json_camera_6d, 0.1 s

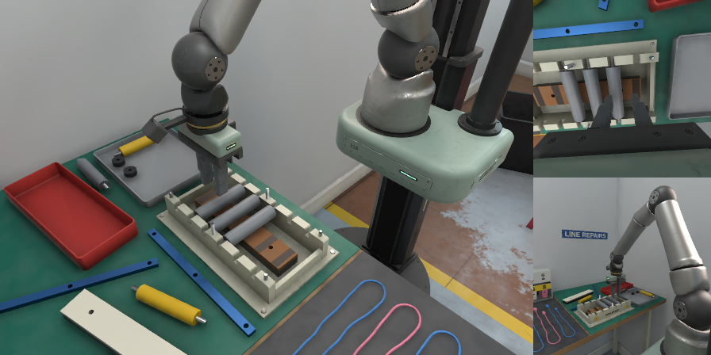R -92 9 708, 0 76 64, -69 -46 55, 30. Base. Camera 539, -1 -77 -64
{"arm": {"position": [-0.092, 0.009, 0.708], "rotation": [-0.722, 0.449, -0.527, -0.692, -0.463, 0.554], "gripper": 0.030}, "base": [0.000, 0.000, 0.000]}

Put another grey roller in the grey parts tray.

{"arm": {"position": [-0.084, 0.014, 0.701], "rotation": [-0.722, 0.449, -0.526, -0.692, -0.460, 0.557], "gripper": 0.030}, "base": [0.000, 0.000, 0.000]}
